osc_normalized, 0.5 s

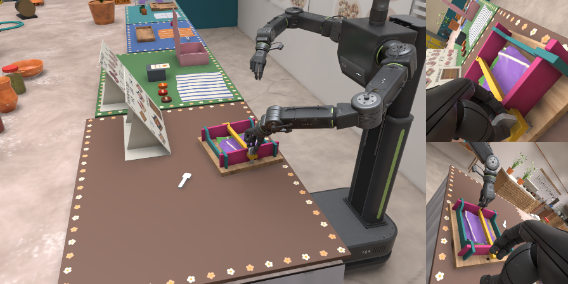R 468 -189 231, 10 14 -99, 56 81 17, 30, tips 12 18 105, 20 61 106, 6 61 106, -8 34 56, -17 33 50. L 612 182 86, 24 5 -97, -16 99 1, 9, tips 12 -28 105, 20 -49 106, 4 -49 105, -9 -36 47, -19 -36 42. Base. Camera 996 1319 851, -17 -84 -52, -98 21 -2

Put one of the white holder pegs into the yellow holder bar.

[0.000, 0.000, 0.000, 0.000, 0.000, 0.000, 0.25, 0.000, 0.000, 0.000, 0.000, 0.000, 0.000, 0.000, 0.000, 0.000, 0.000, 0.000, 0.000, 0.000, 0.000, 0.000, 0.000, 0.000, 0.000, 0.000, 0.000, 0.000, 0.41, 0.000, 0.031, 0.000, -0.002, -0.048, -0.002, 0.006, -0.039, 0.000, 0.002, 0.013, 0.049, -0.002, 0.013, 0.026, 0.000, 0.000, 0.000]
